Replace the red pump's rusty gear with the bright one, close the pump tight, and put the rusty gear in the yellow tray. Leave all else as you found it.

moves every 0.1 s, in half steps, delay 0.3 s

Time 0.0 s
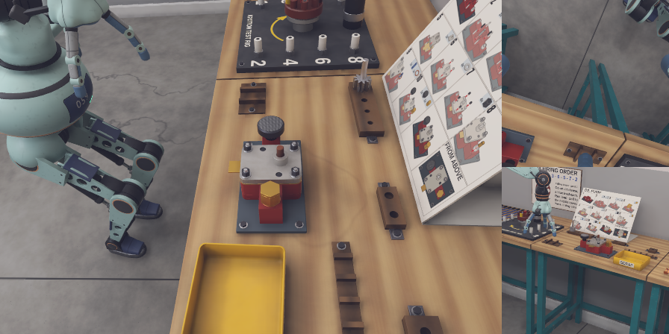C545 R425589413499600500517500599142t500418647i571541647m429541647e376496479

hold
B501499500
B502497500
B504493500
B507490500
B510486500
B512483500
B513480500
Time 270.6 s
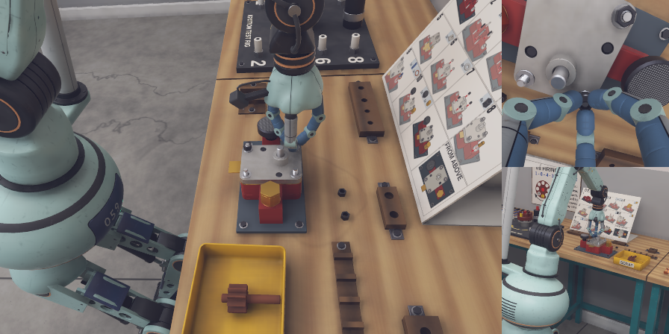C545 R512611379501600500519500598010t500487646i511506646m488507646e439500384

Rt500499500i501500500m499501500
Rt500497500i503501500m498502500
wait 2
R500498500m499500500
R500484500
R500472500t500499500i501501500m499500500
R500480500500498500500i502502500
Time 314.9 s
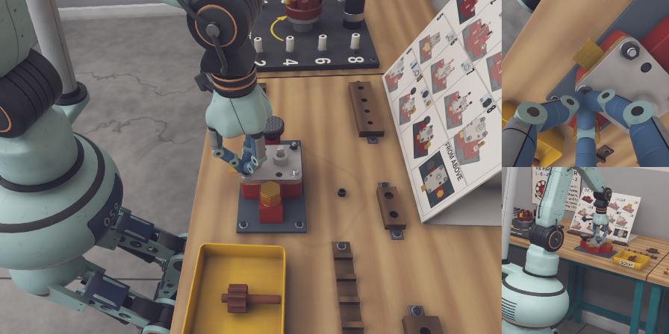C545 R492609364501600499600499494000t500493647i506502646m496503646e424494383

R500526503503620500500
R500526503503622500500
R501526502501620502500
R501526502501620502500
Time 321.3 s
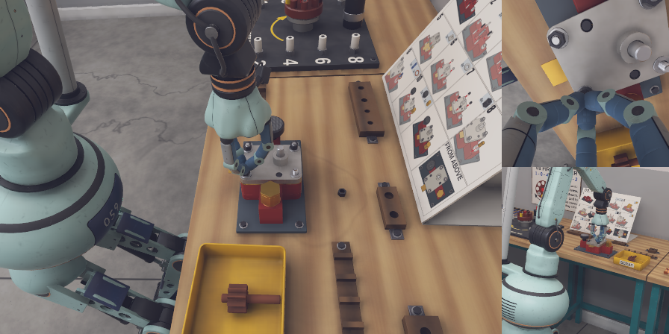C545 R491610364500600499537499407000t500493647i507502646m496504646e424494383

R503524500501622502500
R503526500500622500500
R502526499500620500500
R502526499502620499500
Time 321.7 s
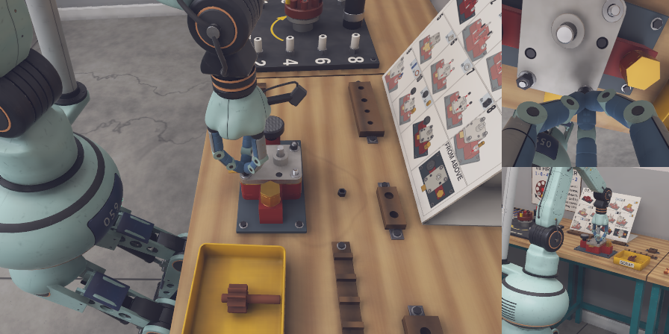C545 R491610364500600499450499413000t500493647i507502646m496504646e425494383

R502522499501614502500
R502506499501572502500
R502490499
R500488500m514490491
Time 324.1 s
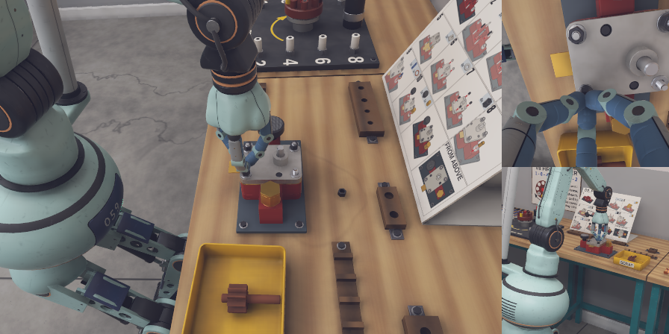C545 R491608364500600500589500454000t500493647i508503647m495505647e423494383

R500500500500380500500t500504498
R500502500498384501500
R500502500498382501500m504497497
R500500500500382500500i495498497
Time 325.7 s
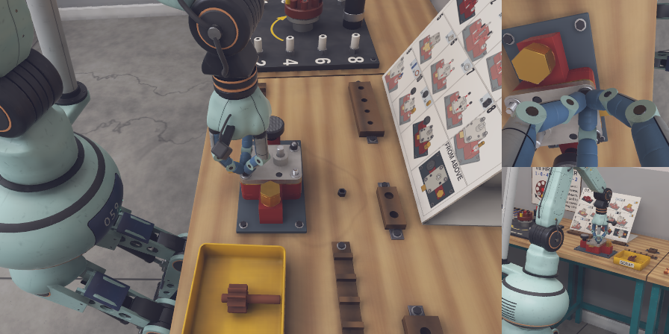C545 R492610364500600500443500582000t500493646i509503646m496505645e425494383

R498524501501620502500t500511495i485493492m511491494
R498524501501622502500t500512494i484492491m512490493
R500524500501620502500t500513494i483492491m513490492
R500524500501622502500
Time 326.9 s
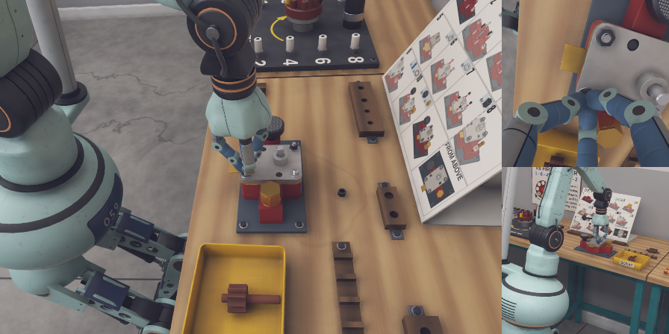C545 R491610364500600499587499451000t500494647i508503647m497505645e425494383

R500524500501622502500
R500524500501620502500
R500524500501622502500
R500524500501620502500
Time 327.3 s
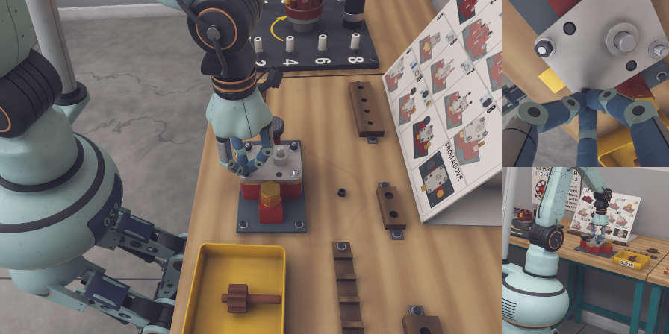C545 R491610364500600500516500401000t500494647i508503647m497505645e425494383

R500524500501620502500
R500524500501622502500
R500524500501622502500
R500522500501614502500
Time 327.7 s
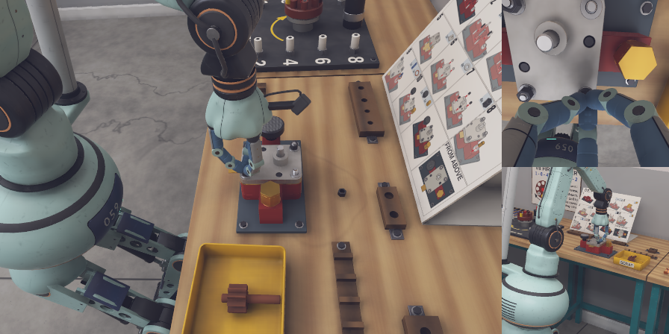C545 R491610364500600500425500434000t500494647i508503647m497505645e425494383

R500506500500570503500
R500490500500528503500
R500486500
Rt500509495i488495493m510492494
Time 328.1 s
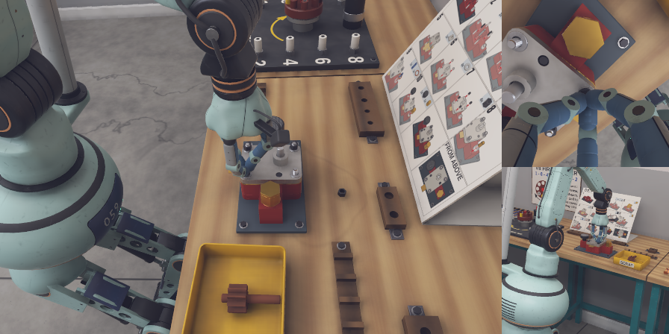C545 R491610364500600500400500499000t500494647i508503647m497505645e424494383

Rt500510494i487494492m511491493
Rt500512494i485493491m512490492
R500500500500492500500t500513493i484492490m514489490
R500500500499450498500m514489491
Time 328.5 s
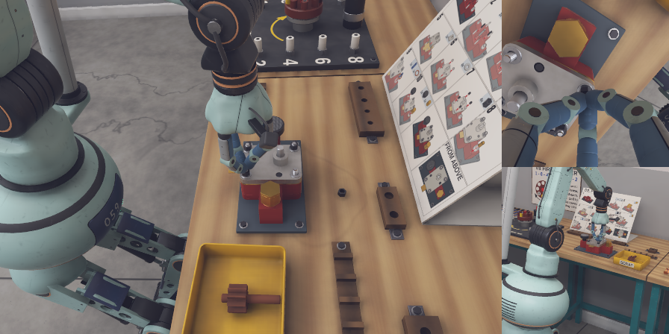C545 R491608364499600500400499505000t500494647i508503647m496505646e424494383

R500500500499406498500
R500500500500388500500
R500500500500384500500t500506497i492497496m506495496
R500500500500382500500t500504497i494498497m503496497
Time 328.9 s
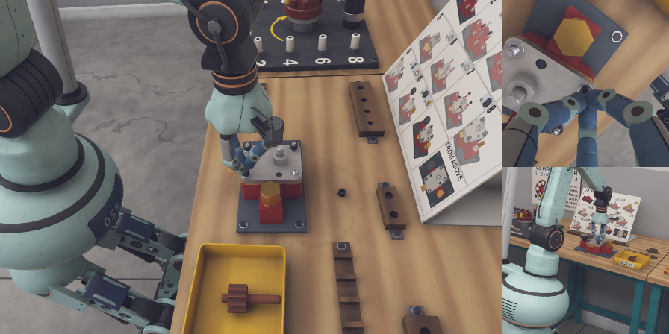C545 R491608364500600499402500478000t500494647i508503647m497505647e423494383

R500500500500380500500i494498497
R500500500500380500500i494498497m504496497
R500502500500380500500
R500502500500384500500t500505498m504497498
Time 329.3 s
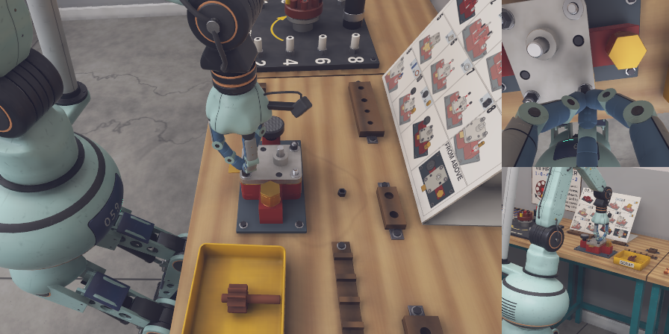C545 R491608364500600500464500407000t500493647i508503647m496505647e423494383

R500500500500382500500i495498497
R500500500500380500500
R500500500500380500500
R500500500500382500500t500504497
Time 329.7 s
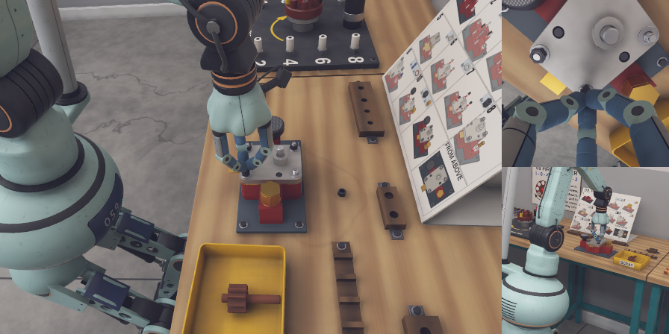C545 R491608364500600500542500409000t500493647i508503647m496505647e423494383

R502500499500384500500
R502500499500382500500
R500500500500382500500
R498500501499384498500
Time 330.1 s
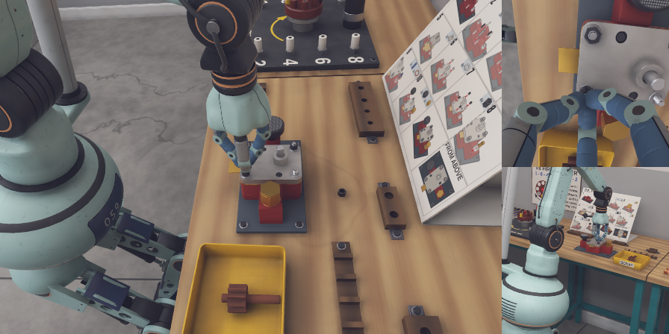C545 R491608364500600500597500476000t500493647i508503647m496505647e423494383

R500500500499382498500
R500500500500382500500
R500500500498382501500
R500500500497384500500
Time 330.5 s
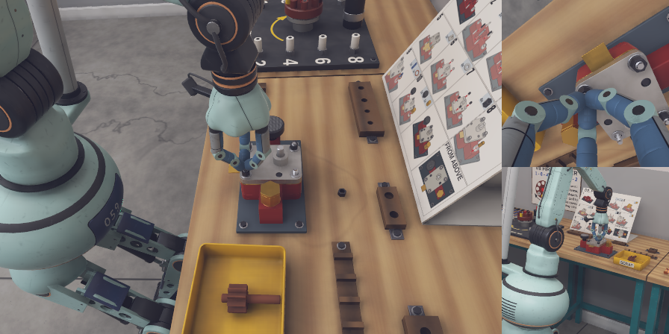C545 R491608364500600500572500569000t500493647i508503647m496505647e423494383

R500500500500382500500
R500500500500380500500
R500502500500380500500
R500508500500380500500
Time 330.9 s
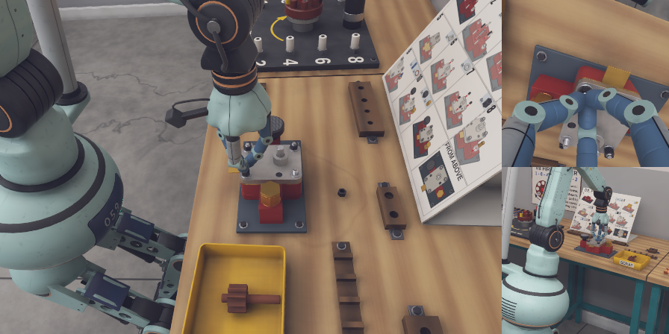C545 R491608364500600500491500600000t500493647i508503647m496505647e423494383

R500514500500396500500
R500522500500482500500
R500526500500570500500m503497498
R499524498500610500500t500504498
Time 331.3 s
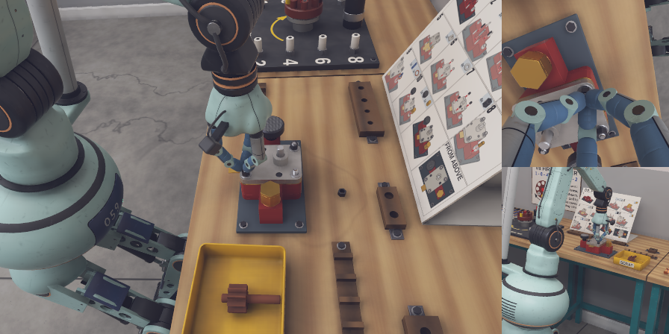C545 R491609364500600500424500565000t500493647i508503647m496505647e424494383

R499524498500622500500t500508496i489496494m507494496
R499524498501624502500t500510496i487495494m509493495
R499524498501620502500t500511495i486495493m510492494
R499524498501622502500t500511495i484495492m511491494
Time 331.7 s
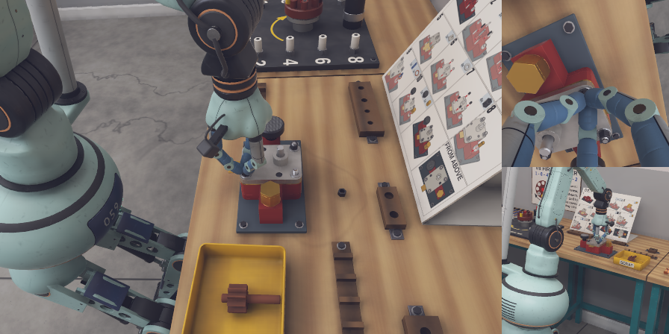C545 R491610364501600500462501593000t500493646i510502646m497505645e425494383

R498524501501622502500t500512494i483494491m512490492
R498524501501622502500i482494491m512489492
R498524501501622502500
R498524501501624502500
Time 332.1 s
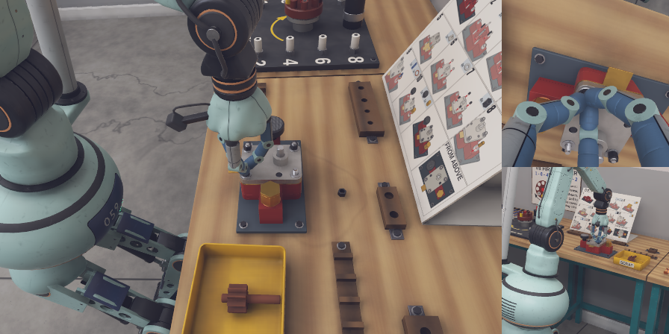C545 R492610364501600500549500587000t500494646i510501646m498506645e425494383

R498524501501622502500
R498524501501622502500
R498524501501622502500
R501524502501620502500
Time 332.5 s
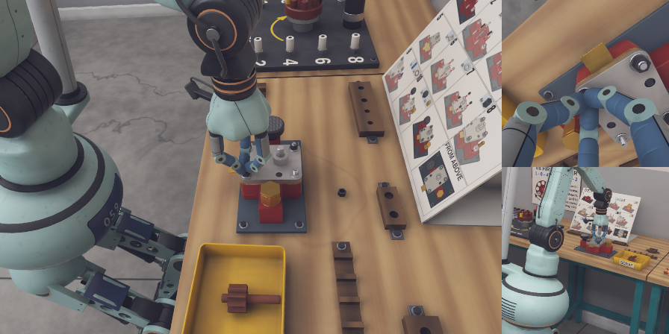C545 R491610364501600499599499516000t500494646i510501646m498506645e425494383

R501524502501622502500
R501524502501622502500
R501524502501622502500
R501524502501622502500
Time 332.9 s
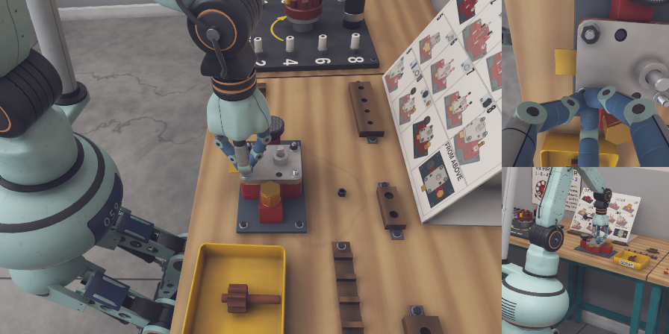C545 R491610364500600499574499433000t500494646i510501646m498506645e425494383

R501524502501620502500
R501524502501620502500
R503524500500620500500
R503524500500624500500
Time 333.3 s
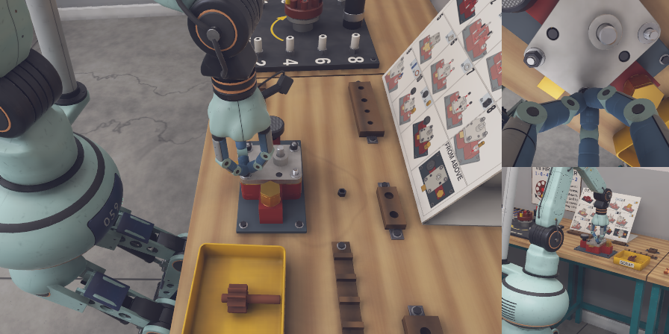C545 R491610364500600500493500400000t500494646i509501646m498506645e425494383

R502524499501620502500
R502524499501620502500
R500520500501612502500
R500504500501572502500
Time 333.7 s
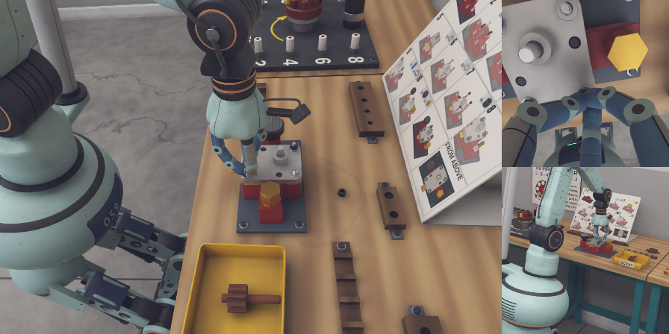C545 R491610364501600499418500443000t500494646i509501646m500508644e425494383

R500488500t500512494m508486493
R500486500
R498492501500502500500t500511495i484495492m508488494
R500498500t500512493i482495490m509487492
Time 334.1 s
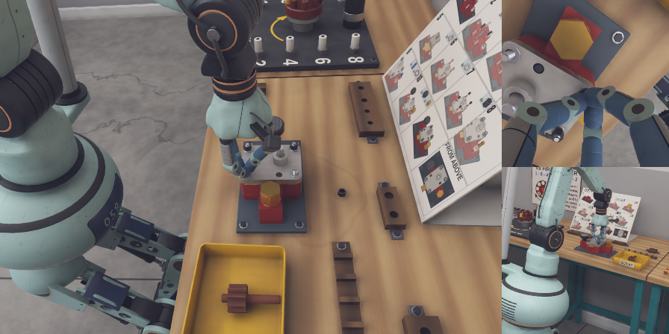C545 R491610364500600500400500504000t500494647i509501647m501508645e424494383

Rt500512493
R500496500500496500500i483494490m509488492
R503478500500466500500t500506496i488497493m503491495
R507462499500432500500t500495499i499503498m492498500
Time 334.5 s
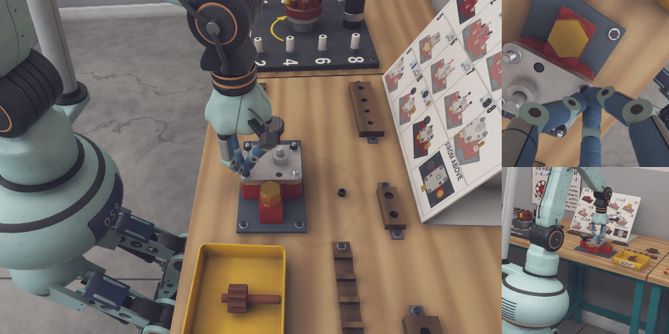C545 R491608364500600500400500505000t500495647i510500647m501507645e424494383

R526466500500410500500t500488500i506507500m484502502
R548480499500400500500t500489500i507508500m486504502
R564492500500396500500i506507501m490504502
R570500500500394500500m495502500
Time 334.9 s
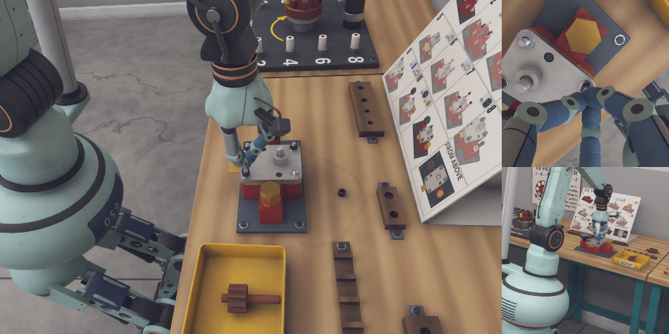C545 R493603364500600500405500470001t500492646i510501646m497506645e422494384

R571502502500394500500t500499500i501502500
R572500500500392500500
R571500499500396497500
R570502500500392497500
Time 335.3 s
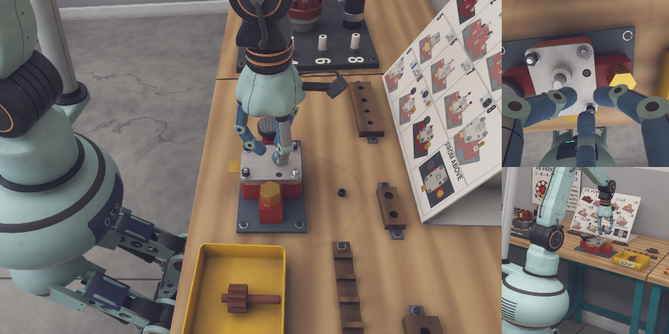C545 R507601364499600500456499410020t500482646i516509647m485509647e434498381

R565510501499392498500
R557518500500394500500
R544528500502394499500
R531540500500392497500
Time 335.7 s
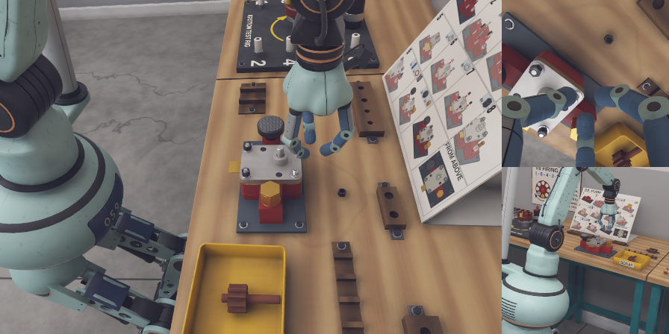C545 R522602365500600500534500406021t500482646i516509646m484510646e446504380

R518552500499392498500
R510560500499396498500
R504556499500414500500
R500546500500430500500
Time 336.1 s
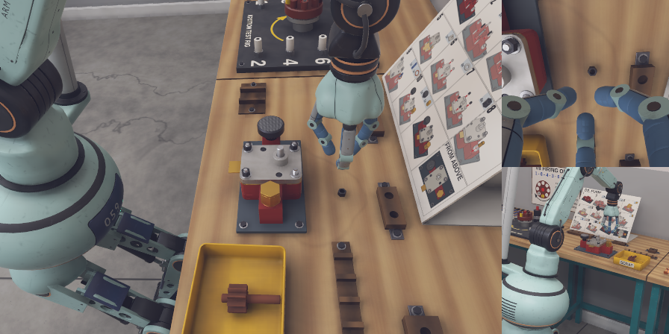C545 R531609365500600500592500460021t500482646i516509646m484510646e454510379

R500526500500460500500
hold
hold
hold
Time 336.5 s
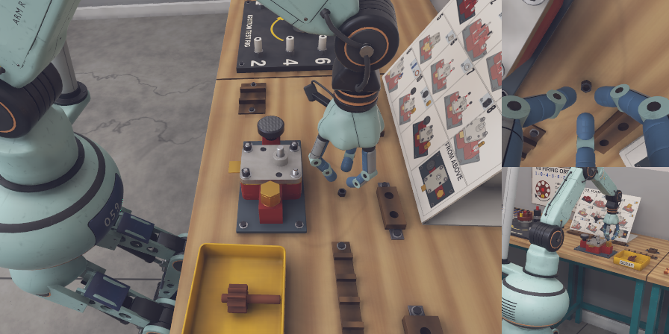C545 R532620365499600500598501518021t500482646i516509646m484510646e458514378

R500518500502466499500
R502536499500436497500
R502540496499448498500
R502530499500476500500
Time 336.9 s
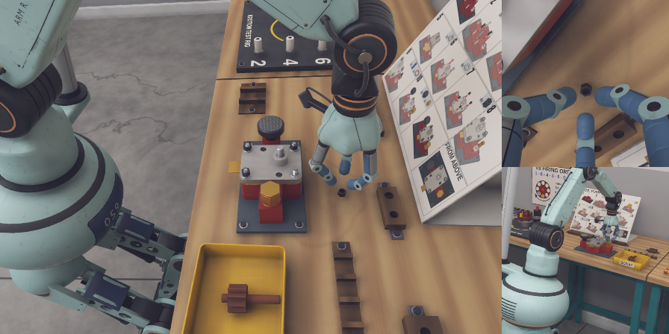C545 R532622365500600500595500530021t500482646i516509646m484510646e458514378

R500518500500492500500
hold
hold
R500502500500500500500t500504500i496497500m504498500
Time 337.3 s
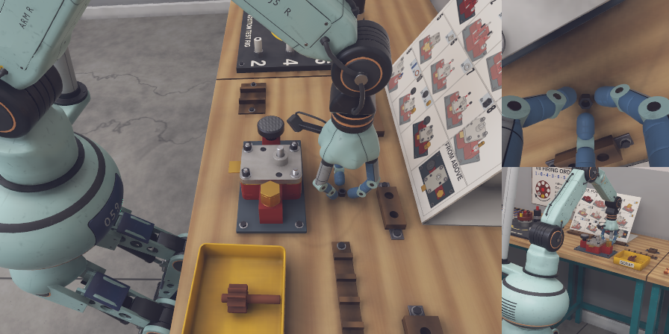C545 R532628364500600500585500553021t500482646i516509646m484510646e461516377

hold
Rt500504500m504498500
Rt500504500i496498500m504497500
Rt500504500i496498500
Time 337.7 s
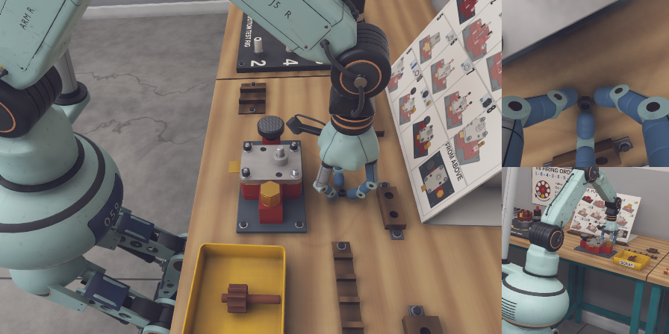C545 R532628364500600500585500553015t500485646i514508646m486508646e461516377

Rt500502500i496498500m502499500
Rt500502499i496498498m504498498
Rt500505497i493496495m508495495
Rt500508495i489494493m511493493
hold
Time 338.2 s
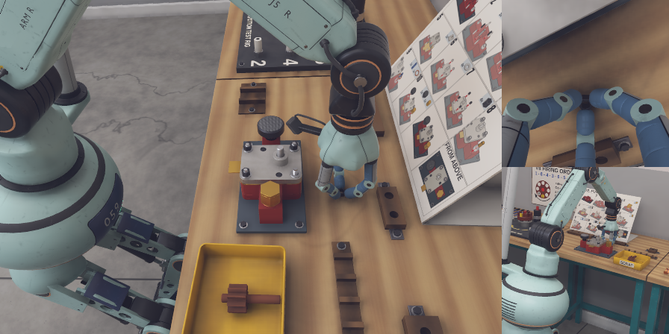C545 R532628364500600500585500553010t500487647i511506647m488507647e461516377

R500488500500492500500i491495495m510495495
R500464500500476500500t500507497
R497438500500460500500
R496418501500444500500
